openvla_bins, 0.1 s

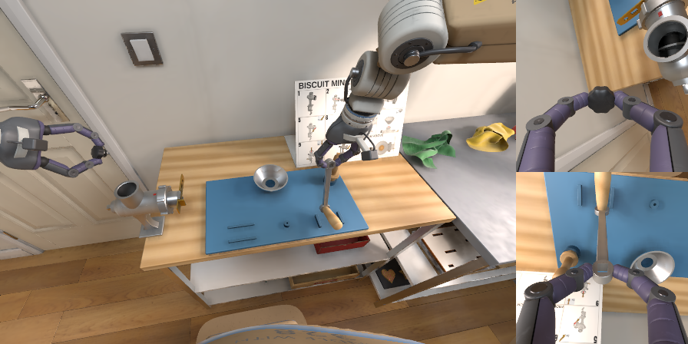R 187 -23 525, -3 55 83, -98 14 -13, 17, tips 0 -16 145, 0 18 146. L -370 -45 471, 41 5 91, -8 100 -2, 23, tips 0 19 145, 0 -20 146. Base. Head -9 49. Camera 580, 0 -66 -75

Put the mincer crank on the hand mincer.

120 132 123 125 144 146 6 128 128 128 128 128 128 128 128 128 128 128 128 16 128 128 128 128 128 128 128 128 128 128 128
